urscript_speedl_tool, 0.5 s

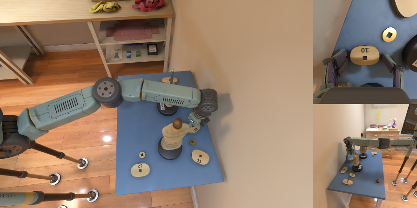R 194 721 295, 0 100 0, -81 0 -59, 94. Base. Camera 1518, 1 86 51, 100 -1 0

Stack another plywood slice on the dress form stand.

speedl(in_tool([-0.001, 0.000, 0.000, 0.00, 0.00, 0.00]), a=5)
rq_move(108)
set_base([0.000, 0.000, 0.000])
